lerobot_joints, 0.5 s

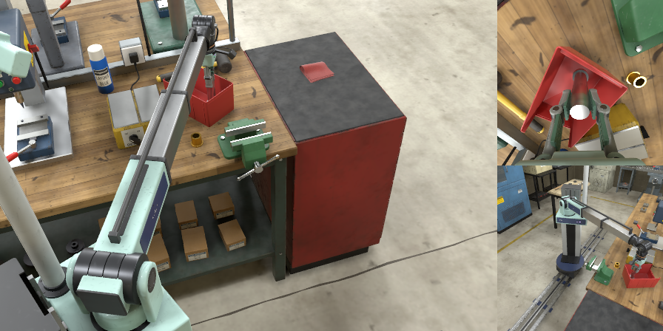R joints -41 93 247 264 0 -93 89, 778 641 155, 0 0 -100, -73 -68 0, 30. Torso joints 715. Base. Camera -110 -732 1315, 43 57 -70, 77 -64 -4
{"j1.pos": -41.3, "j2.pos": 93.5, "j3.pos": 247.1, "j4.pos": 264.0, "j5.pos": 0.1, "j6.pos": -93.4, "j7.pos": 88.6, "grip.pos": 31, "t1.pos": 715.0, "forward.pos": 0.0, "left.pos": 0.0, "turn_left.pos": 0.0}

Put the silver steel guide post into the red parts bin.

{"j1.pos": -41.3, "j2.pos": 91.1, "j3.pos": 246.4, "j4.pos": 263.2, "j5.pos": 0.1, "j6.pos": -91.1, "j7.pos": 93.7, "grip.pos": 57, "t1.pos": 715.3, "forward.pos": 0.0, "left.pos": 0.0, "turn_left.pos": 0.0}
